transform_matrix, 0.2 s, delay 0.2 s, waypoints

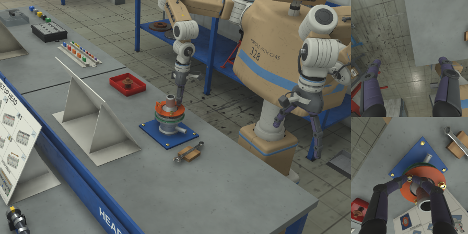R 324 -217 133, 0 0 -100, 64 77 0, 7, tips 0 -12 145, 0 12 146. L 372 428 382, 0 0 -100, 0 -100 0, 126, tips 0 75 146, 0 -74 147. Base. Camera 1099 991 961, -45 -72 -53, -86 50 6
right matrix: -0.772 0.636 0.000 0.324 0.636 0.772 -0.004 -0.217 -0.002 -0.003 -1.000 0.133; gripper: 0.007; thumb: 0.000 -0.012 0.145; index: 0.000 0.012 0.146
left matrix: 1.000 0.000 -0.003 0.372 0.000 -1.000 -0.001 0.428 -0.003 0.001 -1.000 0.382; gripper: 0.126; thumb: 0.000 0.075 0.146; index: 0.000 -0.074 0.147
base: 0.000 0.000 0.000

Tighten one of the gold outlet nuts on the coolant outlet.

right matrix: -0.776 0.631 0.000 0.325 0.631 0.776 -0.002 -0.217 -0.002 -0.002 -1.000 0.155; gripper: 0.014; thumb: 0.000 -0.015 0.145; index: 0.000 0.015 0.146
left matrix: 1.000 0.000 -0.001 0.372 0.000 -1.000 0.000 0.428 -0.001 0.000 -1.000 0.382
base: 0.000 0.001 0.000
